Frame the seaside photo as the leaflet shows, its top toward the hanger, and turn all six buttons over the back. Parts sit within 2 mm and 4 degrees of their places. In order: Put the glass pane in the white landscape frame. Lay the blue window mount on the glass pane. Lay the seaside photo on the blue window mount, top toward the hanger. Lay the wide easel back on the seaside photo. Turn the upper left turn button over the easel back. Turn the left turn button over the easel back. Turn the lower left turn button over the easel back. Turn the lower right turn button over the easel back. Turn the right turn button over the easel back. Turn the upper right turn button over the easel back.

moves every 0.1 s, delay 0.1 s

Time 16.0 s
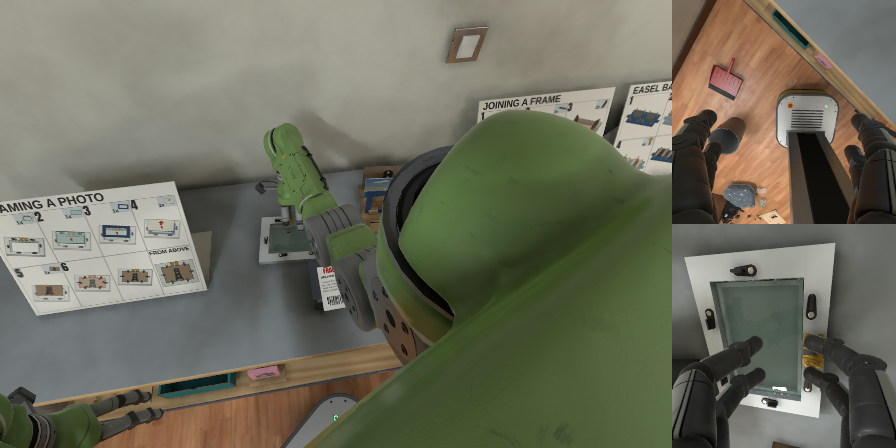C555 R472691385502598480493521598038t518473647i518527647m482528647r482473647e502623327 L413650250500600500567500574126t518574647i518426647m482426647r482574647e462615197 E452555

R537473505505500501500t500505500i500494500m500495500r500505500
R543469506505501500500t500504500m500495500r500505500
R545468507505501500500t500502499i500497499m500498499r500502499
R545469507505500500500t500505498i500492497m500493498r500507498
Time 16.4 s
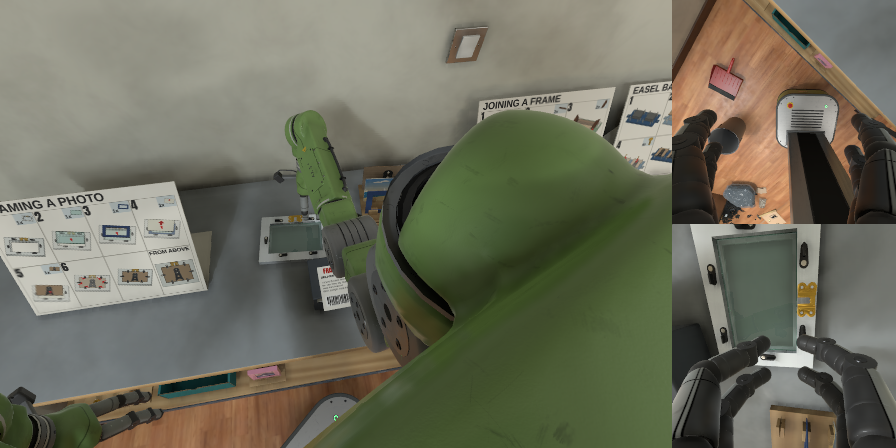C555 R485682387500599486493514599025t518480647i518520647m482522647r482478647e510625322 L413650250500600500567500574126t518574647i518426647m482426647r482574647e462615197 E452555

R545470508505500499500t500501500i500499500m500498500r500502500
R548476508504501499500
R552483509503501499500
R553492509503500499500
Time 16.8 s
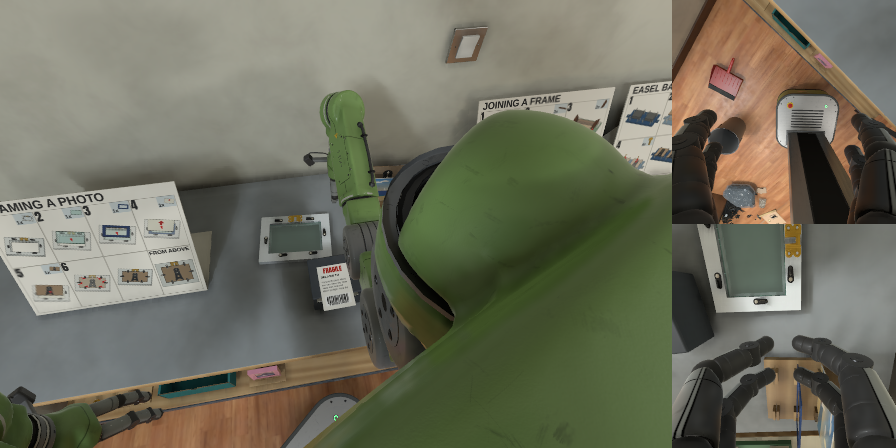C555 R507668391500600495494505600018t518483646i518517646m482518646r482483646e518623320 L413650250500600500567500574126t518574647i518426647m482426647r482574647e462615197 E452555

R553498509502500500500
R553501509502500500500
R549501509
R536502506501500499500
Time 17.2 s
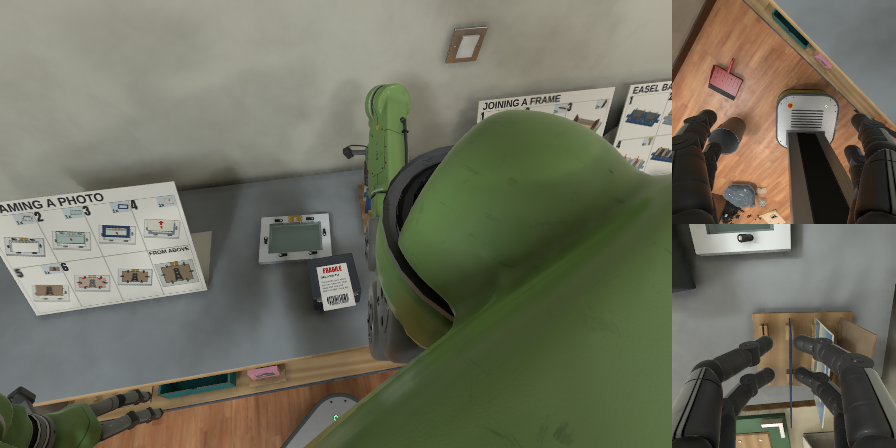C555 R531666396499600499494501600019t518482647i518518647m482518646r482482646e527622322 L413650250500600500567500574126t518574647i518426647m482426647r482574647e462615197 E452555

R523500503
R511499500501500499500
hold
hold
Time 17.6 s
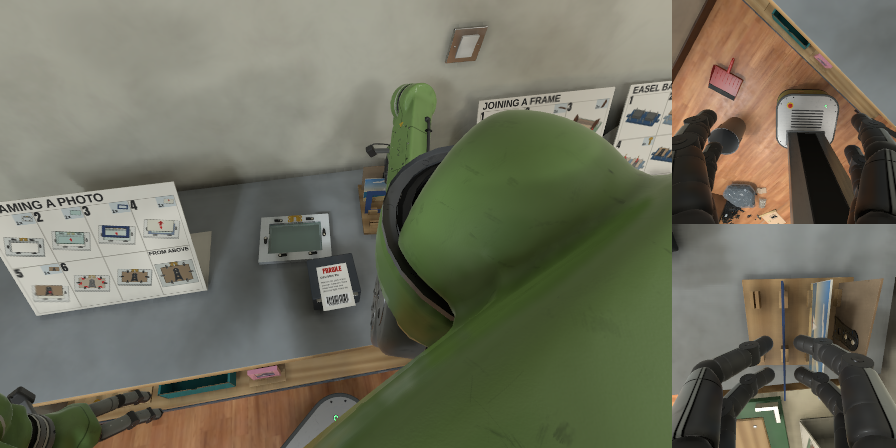C555 R542667398500600499494501600019t518482647i518518647m482518646r482482646e531621324 L413650250500600500567500574126t518574647i518426647m482426647r482574647e462615197 E452555

hold
R499506499t500503500i500497500m500497500r500502500
R499513499t500505500i500495500m500495500r500505500
R500516499501501500500t500505500i500495500
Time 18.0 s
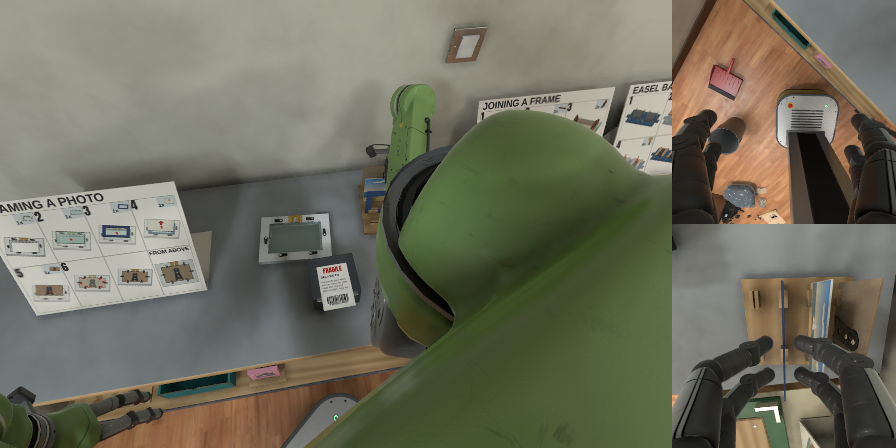C555 R542667398500600500495500600019t518482647i518518647m482518646r482482646e531622324 L413650250500600500567500574126t518574647i518426647m482426647r482574647e462615197 E452555

R500514499t500505500i500494500m500495500r500505500
R500508498t500505500i500494500m500495500r500505500
Rt500505500i500494500m500495500r500505500
Rt500505500i500494500m500495500r500505500
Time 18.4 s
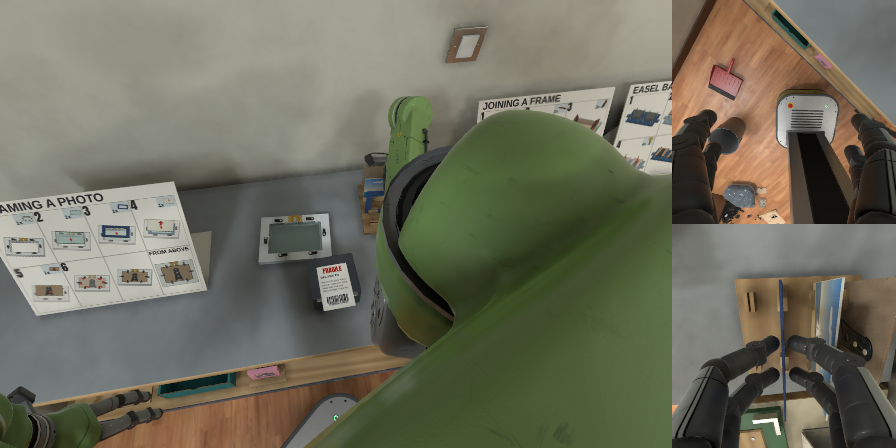C555 R542674398500600500495500600007t518489647i518512647m482513647r482487646e531625323 L413650250500600500567500574126t518574647i518426647m482426647r482574647e462615197 E452555

Rt500505500i500495500m500495500r500505500
R500497499t500500499i500499499m500495500r500505500
R500491499t500503498i500494497m500496498r500503498
R498483498t500507496i500489494m500491495r500508495
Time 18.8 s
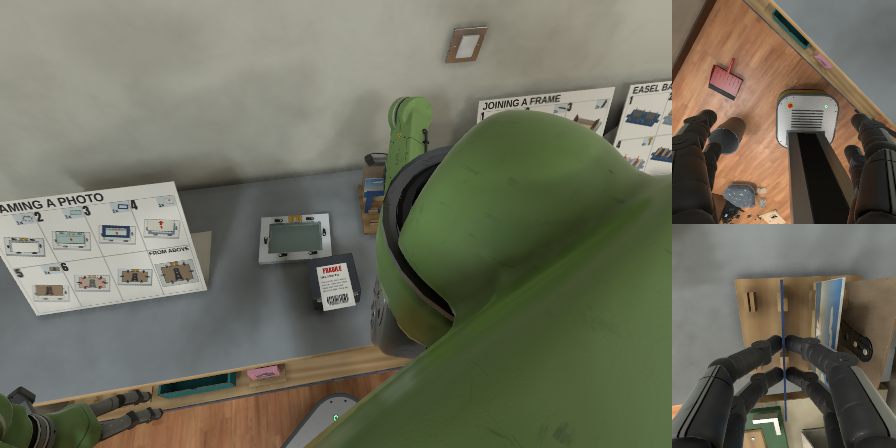C555 R542674398500600500495500600000t518492647i518508648m482508647r482492647e531625323 L413650250500600500567500574126t518574647i518426647m482426647r482574647e462615197 E452555

R488476493499500500500t500511496i500485493m500487493r500513493
R475476488498499501500t500510496m500488494r500512494
R463485483498499501500
R453495479497500501500
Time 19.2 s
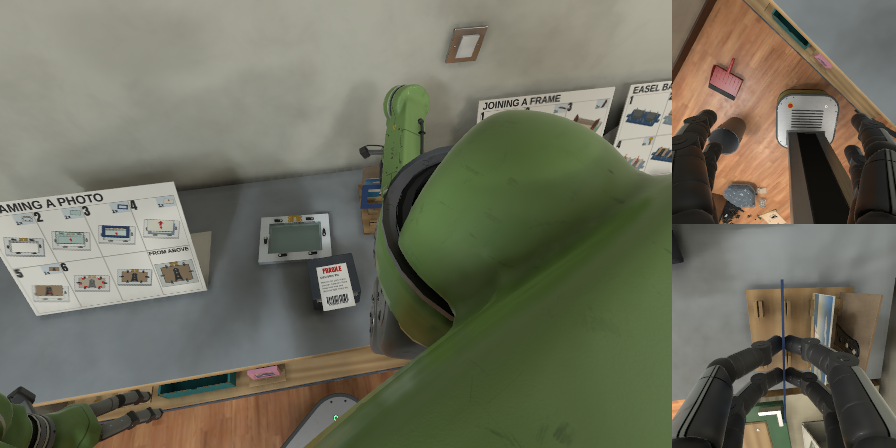C555 R536665396500600500495500600000t518493646i518507647m482507646r482493646e529622322 L413650250500600500567500574126t518574647i518426647m482426647r482574647e462615197 E452555

R450501478497500501500e482500486 Le500501500
R450502479497499501500
R450502478497499501500
R451501478497499502500
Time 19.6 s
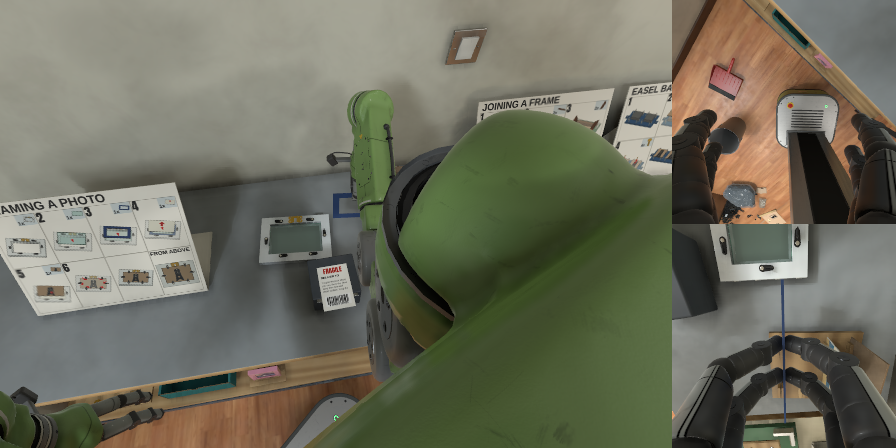C555 R515666387499600496494504600000t518493646i518507647m482507646r482493646e522624316 L413651250500600500567500574126t518574647i518426647m482426647r482574647e462616197 E452555

R451501478497499502500
R450501478497500501500
R450501478497500501500
R452501479497499502500
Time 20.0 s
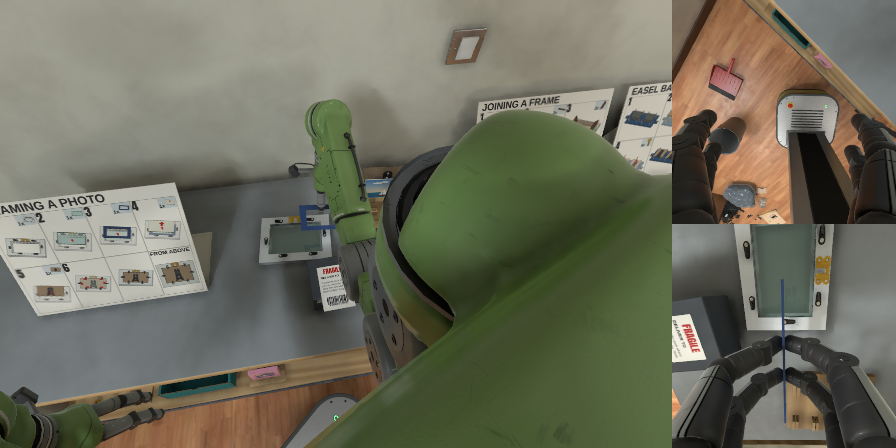C555 R493667378498600492493508599000t518493646i518507647m482507646r482493646e514625311 L413651250500600500567500574126t518574647i518426647m482426647r482574647e462616197 E452555

R458503481496499502500
R468506486495500501500
R481510492493500501500
R493511497493500501500
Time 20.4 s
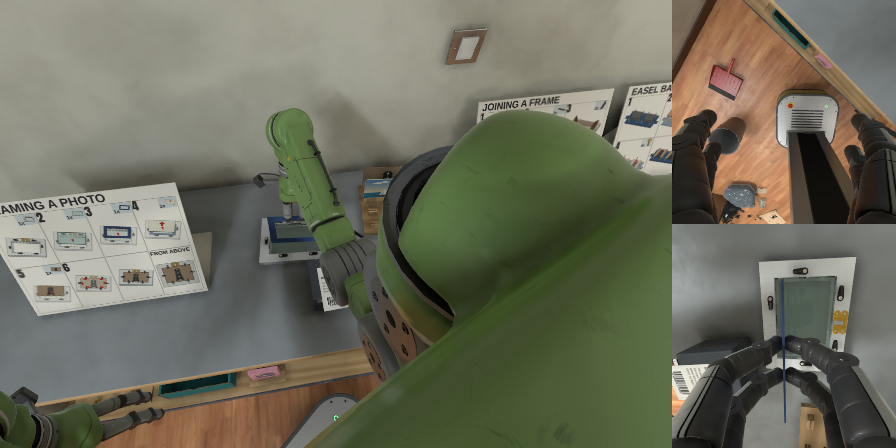C555 R475669370497599486492514599000t518493646i518507647m482507646r482493646e508626311 L413651250500600500567500574126t518574647i518426647m482426647r482574647e462616197 E452555

R499507499496500501500
hold
R501499499500500500500
R501499498
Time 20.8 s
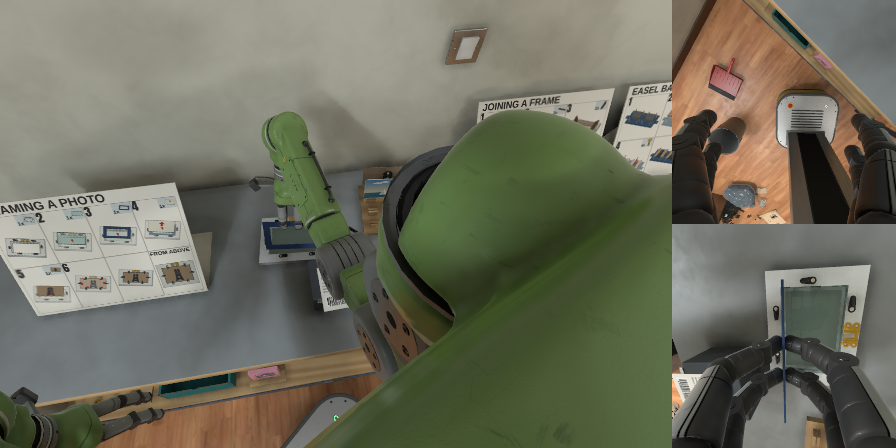C555 R472672369496598479492520598000t518493646i518507647m482507646r482493646e507626313 L413651250500600500567500574126t518574647i518426647m482426647r482574647e462616197 E452555

hold
hold
R501502499
R501506498500499501500
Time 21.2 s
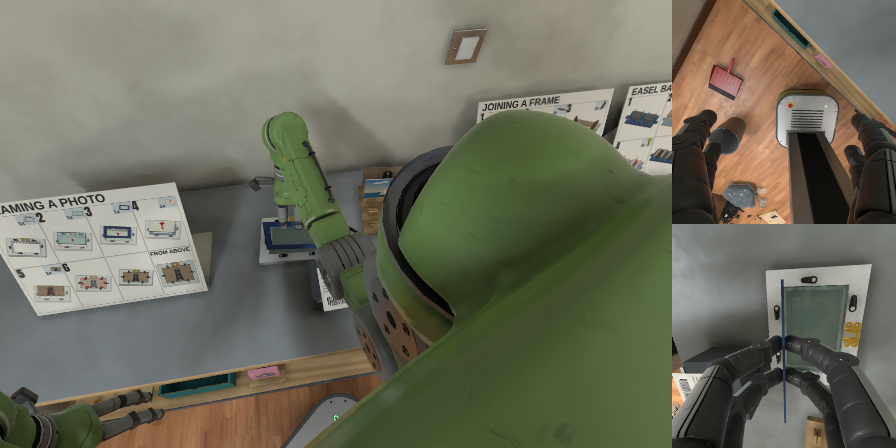C555 R473672369496598479492520598000t518493646i518507647m482507646r482493646e507626314 L413651250500600500567500574126t518574647i518426647m482426647r482574647e462616197 E452555

R501506498
R501505498e501501498
R502503499e501498499
R503501499501500499500
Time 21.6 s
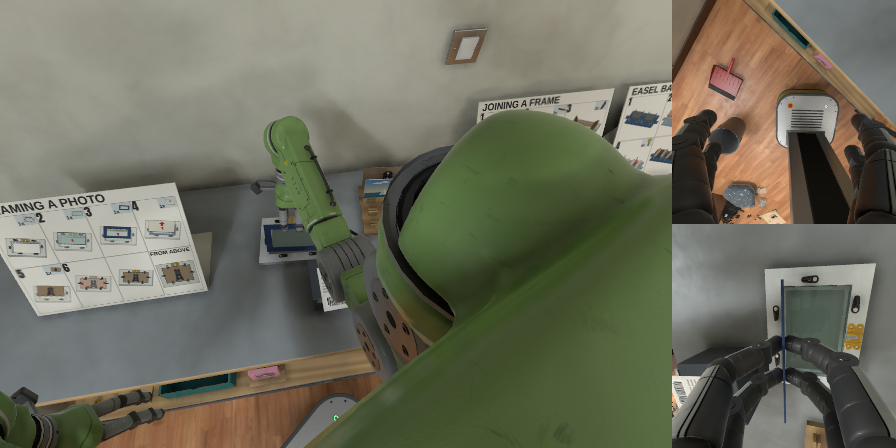C555 R473675369496598479491521597000t518493646i518507647m482507646r482493646e507627313 L413652250500600500567500574126t518574647i518426647m482426647r482574647e462616197 E452555

R502500499501500498500
R500500499500500498500
R499501499500500497500
R499503499501500497500
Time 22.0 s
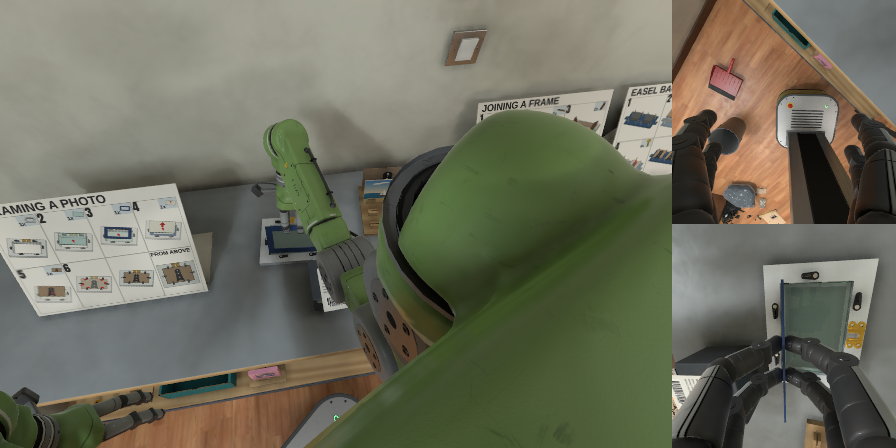C555 R473676369498598479491520598000t518493646i518507647m482507646r482493646e507627313 L413652250500600500567500574126t518574647i518426647m482426647r482574647e462617197 E452555

R499503499501500498500
R499501499500500499500
hold
hold
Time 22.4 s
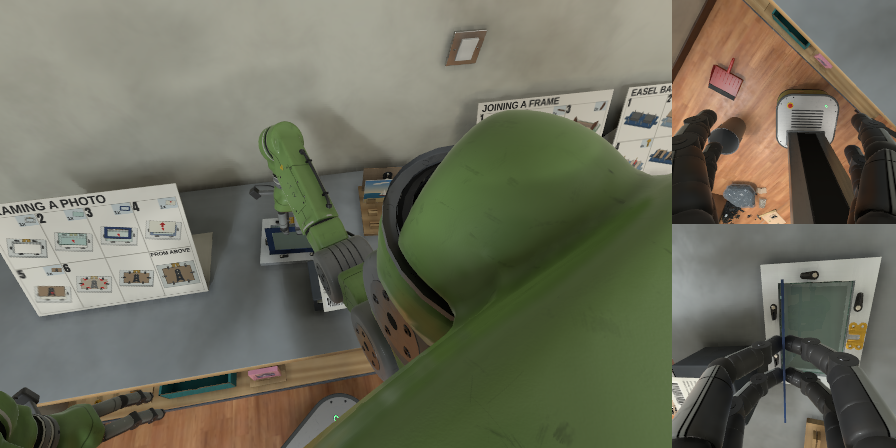C555 R473678369501598480492520598000t518493646i518507647m482507646r482493646e506627313 L413652250500600500567500574126t518574647i518426647m482426647r482574647e462617197 E452555

R500500502t500507496i500489495m500492496r500508496
R499500505500500499500t500502499i500496499m500497499r500503499
R499502508t500499500i500501500m500501500r500499500
R499504510500500500500t500499500m500501500r500499500
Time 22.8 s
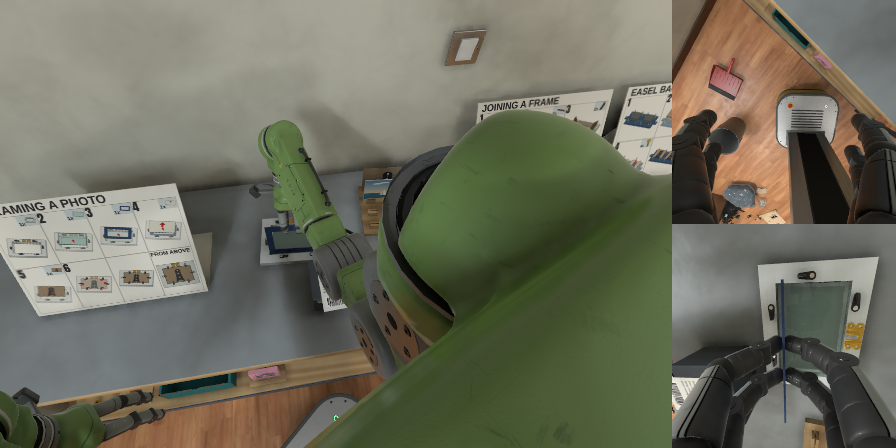C555 R472678370502598479492521598000t518493646i518507647m482507646r482493646e505627315 L413652250500600500567500574126t518574647i518426647m482426647r482574647e462617197 E452555

R500507511t500498500i500502500m500502500r500498500
R500509512t500498500i500502500m500502500r500497500
R500511512t500494500i500506500m500506500r500494500
R500513511t500489500i500511499m500511500r500489500
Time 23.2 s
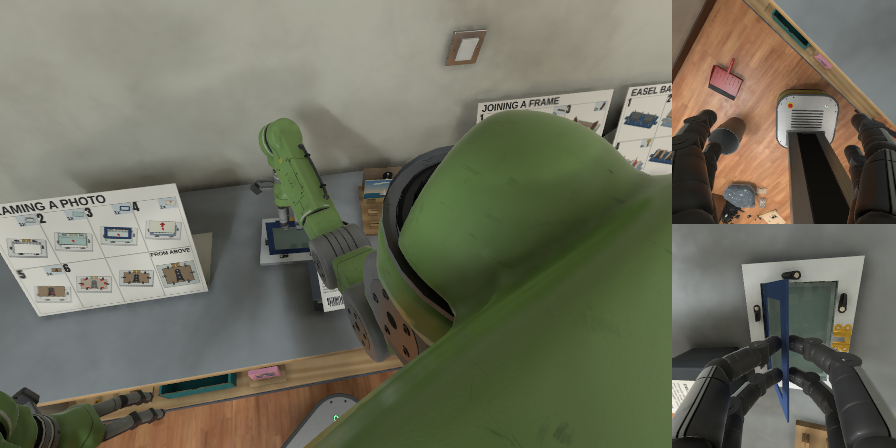C555 R472681376502598479492521597003t518491647i518509647m482509646r482491646e504626319 L413652250500600500567500574126t518574647i518426647m482426647r482574647e462617197 E452555

R500515509t500485500i500515500m500515500r500484501
R499515507t500486500i500514500m500514500r500486501e498505507
R499514505i500510500
R500513503
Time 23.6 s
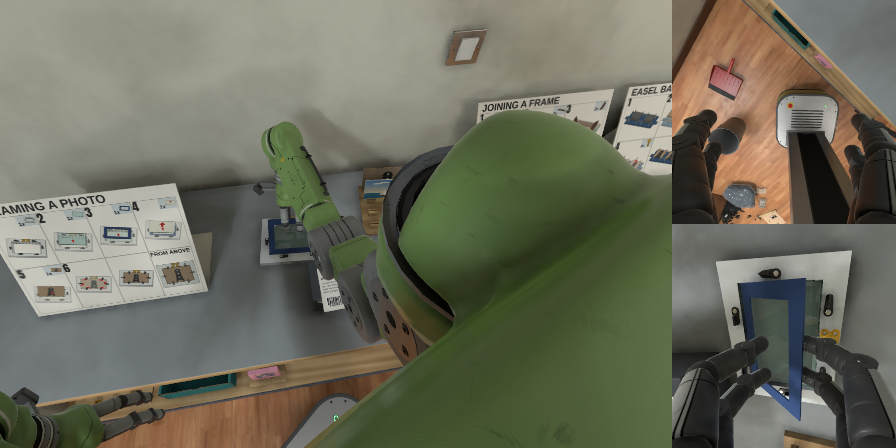C555 R472687380502598479492521597031t518476647i518523647m482523646r482476647e503626323 L413651250500600500567500574126t518574647i518426647m482426647r482574647e462616197 E452555

R500510500
R501508498
R501503501
R500500503
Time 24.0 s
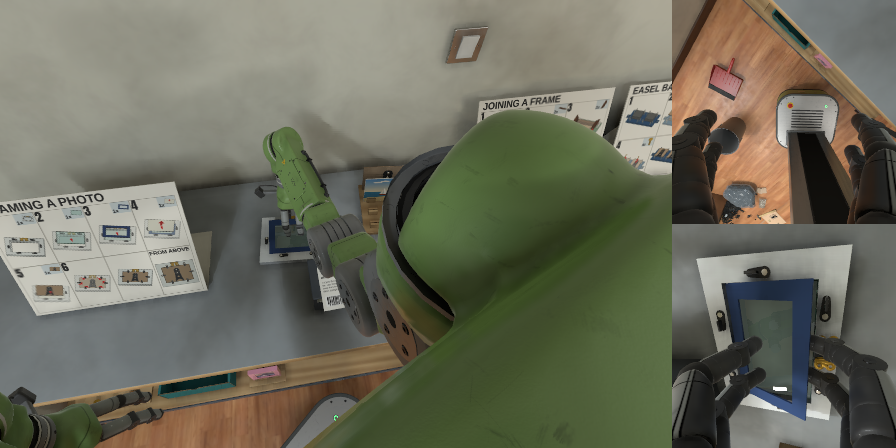C555 R472691381502598479492521597040t518472647i518528647m482528646r482473647e502626324 L413650250500600500567500574126t518574647i518426647m482426647r482574647e462615197 E452555

R499499504
R500499504
R500499504
R500499503
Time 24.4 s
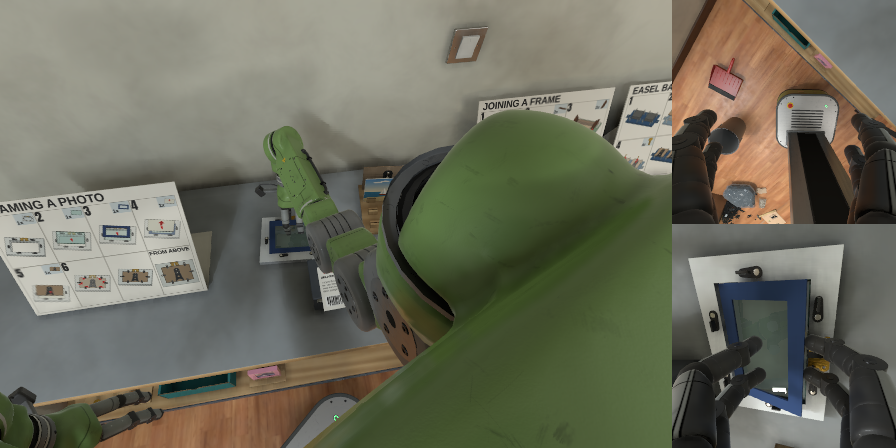C555 R472692383502598479492521597040t518472647i518528647m482528646r482472647e502625326 L413650250500600500567500574126t518574647i518426647m482426647r482574647e462615197 E452555

hold
hold
hold
R507494502501500500500t500506500i500494500m500495500r500505500
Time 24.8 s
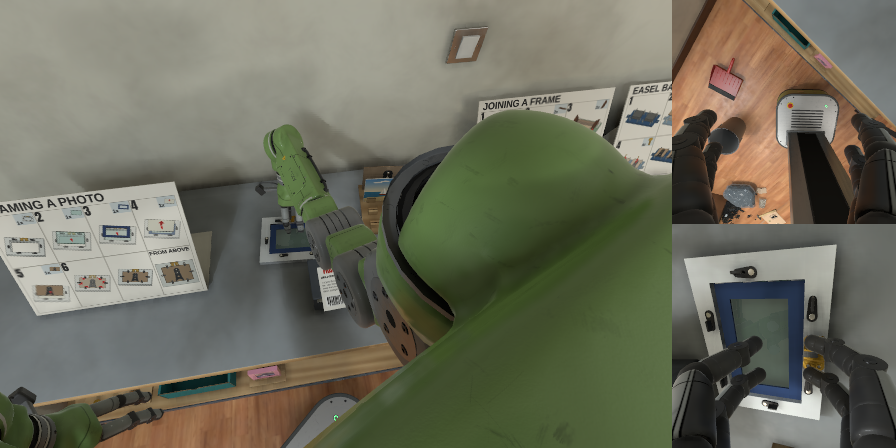C555 R471692384502598479492521598040t518472647i518528647m482528646r482472647e502624327 L413650250500600500567500574126t518574647i518426647m482426647r482574647e462615197 E452555

R516488505502500500500t500510500i500490500
R528480508503501500500t500505500i500495500r500506500
R537473512505501500500t500505500i500495500m500495500r500506500
R542469514505501501500i500497500m500495500r500505500
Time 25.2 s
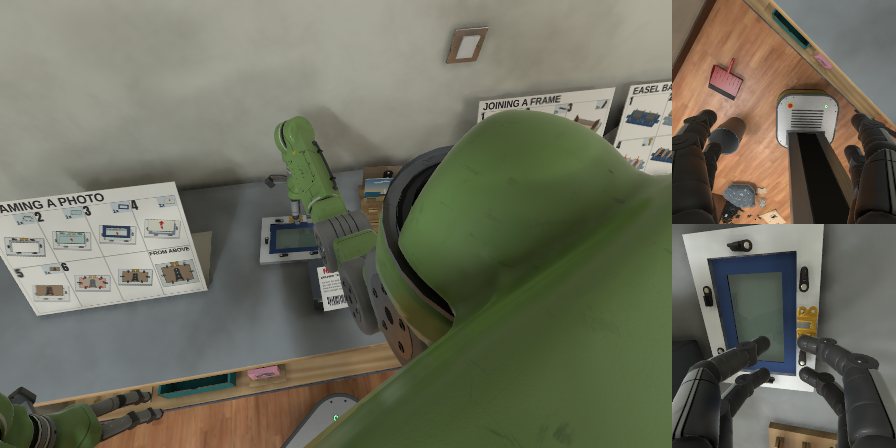C555 R481685387501599483493517598026t518479647i518521647m482523646r482478647e505625325 L413651250500600500567500574126t518574647i518426647m482426647r482574647e462615197 E452555

R544468515505500500500t500501500i500499500m500498500r500501500
R544469515505500500500t500504499i500494498m500495499r500506498
R545471515505501500500t500501500i500499500m500498500r500501500
R548476516505501499500
